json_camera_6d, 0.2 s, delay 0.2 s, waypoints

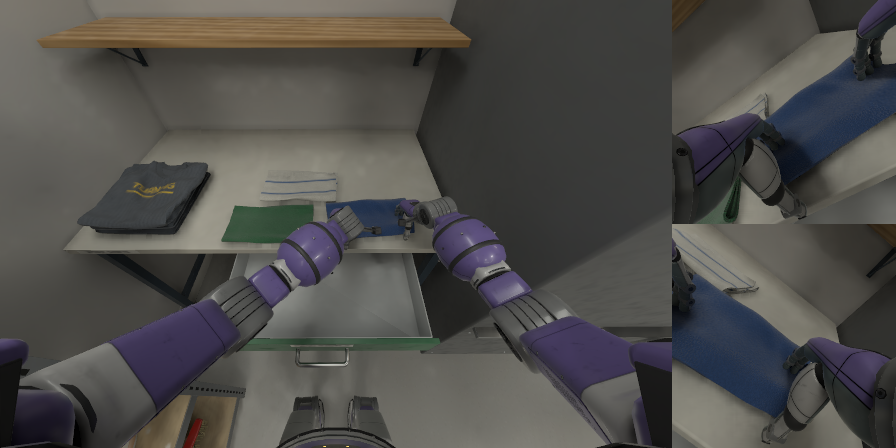R 227 1 770, 0 58 81, -8 -81 58, 86, tips 15 -4 124, 21 97 125, 4 97 125, -13 97 122. L 28 30 749, -1 58 81, 8 81 -58, 85, tips 15 3 125, 21 -97 125, 4 -97 125, -13 -97 122. Base. Head 0 52. Camera 1428, 0 -62 -78
{"right": {"position": [0.227, 0.001, 0.770], "rotation": [-0.997, 0.063, -0.046, -0.078, -0.812, 0.578], "gripper": 0.086, "thumb": [0.015, -0.004, 0.124], "index": [0.021, 0.097, 0.125], "middle": [0.004, 0.097, 0.125], "ring": [-0.013, 0.097, 0.122]}, "left": {"position": [0.028, 0.030, 0.749], "rotation": [0.997, -0.058, 0.048, 0.075, 0.811, -0.580], "gripper": 0.085, "thumb": [0.015, 0.003, 0.125], "index": [0.021, -0.097, 0.125], "middle": [0.004, -0.097, 0.125], "ring": [-0.013, -0.097, 0.122]}, "base": [0.000, 0.000, 0.000], "head": [0.001, 0.900]}

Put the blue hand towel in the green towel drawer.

{"right": {"position": [0.227, 0.002, 0.771], "rotation": [-0.997, 0.063, -0.046, -0.078, -0.812, 0.579], "gripper": 0.085, "thumb": [0.015, -0.004, 0.124], "index": [0.021, 0.097, 0.125], "middle": [0.003, 0.097, 0.125], "ring": [-0.013, 0.097, 0.122]}, "left": {"position": [0.028, 0.031, 0.750], "rotation": [0.997, -0.058, 0.048, 0.075, 0.810, -0.581], "gripper": 0.085, "thumb": [0.015, 0.003, 0.125], "index": [0.021, -0.097, 0.125], "middle": [0.004, -0.097, 0.125], "ring": [-0.013, -0.097, 0.122]}, "base": [0.000, 0.000, 0.000], "head": [-0.002, 0.900]}
